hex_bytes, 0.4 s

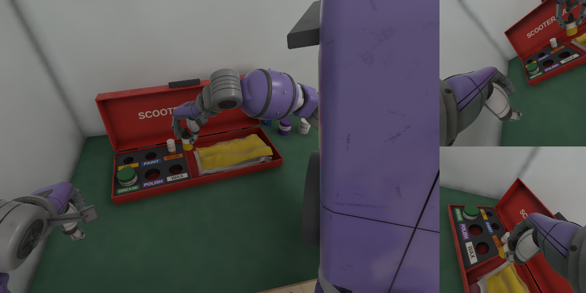R -95 417 493, -8 100 6, -82 -10 57, 23, tips 16 27 125, 24 64 125, 7 65 125, -10 43 56. L -279 407 221, -4 100 8, 46 9 -88, 43, tips 14 -17 124, 21 -76 125, 4 -76 125, -13 -77 122. Base. Camera 550, 0 68 73, 100 0 0

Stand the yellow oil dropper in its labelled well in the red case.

9FFA7185B8078147A9EAC8008008008008008008008008008008008008008008008008008008C2800800800800800800800800800800800800800800800
